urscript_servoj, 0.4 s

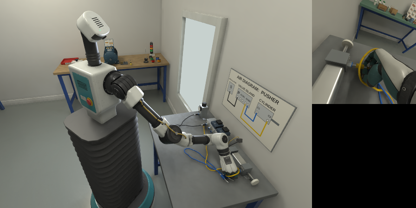R joints 11 42 47 2 -73 133, 274 -734 22, 21 -25 -95, -77 -63 0, 0, tips 14 37 105, 19 54 108, 6 45 63, -10 43 56, -22 42 51. Torso joints 398. Base. Camera -447 -730 892, 66 51 -55, 61 -79 -1
servoj([0.1940, 0.7388, 0.8198, 0.0358, -1.2679, 2.3145])
rq_move(255)
set_thumb([0.014, 0.037, 0.105])
set_index([0.019, 0.054, 0.108])
set_middle([0.006, 0.045, 0.063])
set_ring([-0.010, 0.043, 0.056])
set_little([-0.022, 0.042, 0.051])
set_torso([0.398])
set_base([0.000, 0.000, 0.0000])

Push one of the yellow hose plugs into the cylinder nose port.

servoj([0.3176, 0.7241, 0.6846, -0.0227, -1.2199, 2.2655])
set_thumb([0.020, 0.056, 0.094])
set_index([0.023, 0.035, 0.094])
set_little([-0.021, 0.041, 0.051])
set_base([0.000, 0.000, -0.0005])
